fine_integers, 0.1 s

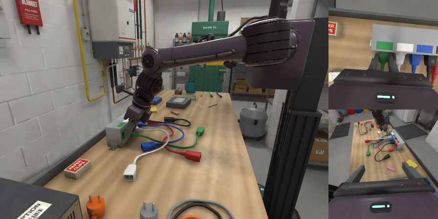R 429 -47 246, 11 85 -52, 99 -14 -1, 110. L 558 454 53, 40 3 -91, 6 -100 0, 26. Camera 243 988 348, 30 -90 -32, -95 -32 0
42889,-4720,24607,-17250,-14971,-9658,11000,55777,45393,5289,-30589,-948,-6468,2572

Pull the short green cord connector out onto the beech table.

42827,-4742,24638,-17229,-14980,-9689,11000,54643,45254,5215,-30623,-924,-6344,0
